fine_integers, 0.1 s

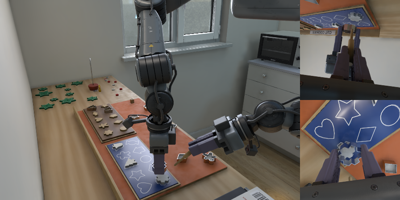R 466 13 62, 0 0 -100, -52 -86 0, 41. L 389 74 128, 70 -51 -50, 59 81 1, 11. Base. Camera 744 485 499, -44 -81 -39, -88 48 -3
46639,1277,6188,30229,-8421,50,4079,38895,7407,12769,6570,20067,-3715,1094,0,0,0

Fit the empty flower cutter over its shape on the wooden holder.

47596,-3907,6588,30265,-8430,-74,3083,39828,7574,13469,7907,19690,-4492,0,-7,-17,0
